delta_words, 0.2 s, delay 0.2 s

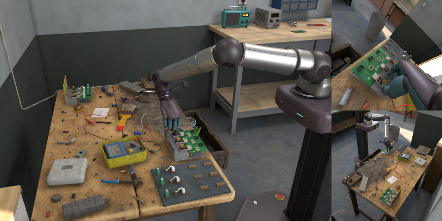R 31 656 1085, 0 100 0, 37 0 -93, 9, tips 15 30 124, 16 63 125, 7 44 74, -10 40 66, -22 40 59. Base. Camera 714, 0 46 89, 100 1 0

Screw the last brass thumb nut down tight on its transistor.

R right 1 down 1 near 2 close 4t500505500i500497500m500500500r500500500l501499501
